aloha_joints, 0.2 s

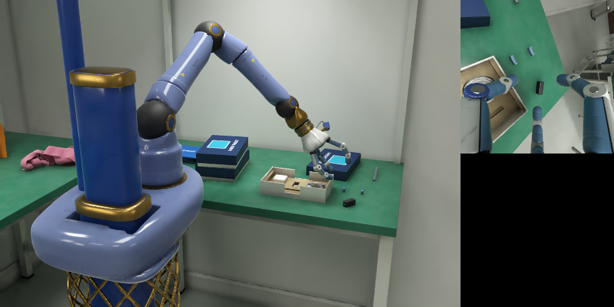R joints 6 49 -44 108 2 6 111, 418 -444 903, 6 -64 -77, -81 -47 34, 72, tips 0 -44 146, 38 22 146, -38 22 146. Torso joints 553. Base. Camera -1086 -645 1463, 89 33 -32, 35 -94 -1
[0.103, 0.861, -0.767, 1.889, 0.036, 0.102, 1.938, 0.51, 0.000, -0.044, 0.146, 0.038, 0.022, 0.146, -0.038, 0.022, 0.146, 0.553, 0.000, 0.000, 0.000]

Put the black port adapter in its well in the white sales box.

[0.130, 0.932, -0.798, 1.795, 0.107, 0.226, 2.012, 0.51, 0.000, -0.044, 0.146, 0.038, 0.022, 0.146, -0.038, 0.022, 0.146, 0.553, 0.000, 0.000, 0.000]
